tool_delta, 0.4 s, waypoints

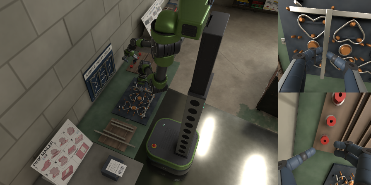R -129 1337 1510, 6 100 0, 100 -6 -3, 42, tips 0 -30 129, 12 29 131, -12 29 131. L -23 1345 1174, 2 100 7, -41 7 -91, 6, tips 0 12 144, 12 -11 146, -12 -11 146. Base. Camera 2211, -3 76 65, 100 4 0

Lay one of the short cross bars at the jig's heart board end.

R500500500500500500501t500500500i500500500m500500500 L501407519501501500494t500478489i500519491m500519491 B500500500
